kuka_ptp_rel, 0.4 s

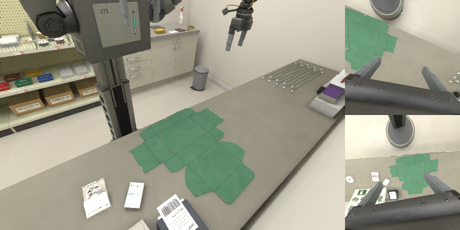R joints 159 5 -123 110 -39 57 -159, 381 -46 517, 0 0 -100, 0 100 0, 110. L joints 135 38 -134 93 -75 34 136, 531 383 392, 0 0 -100, 0 100 0, 110. Torso joints 865. Camera 883 -397 630, -52 54 -66, 69 72 4

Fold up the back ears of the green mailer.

R: PTP_REL {A1 -0.26, A2 0.29, A3 0.47, A4 0.68, A5 -0.45, A6 -0.62, A7 2.68}
R: GRIP(107.0)
L: PTP_REL {A1 0.03, A2 0.64, A3 -0.10, A4 0.73, A5 0.28, A6 -0.49, A7 -0.77}
L: GRIP(107.0)
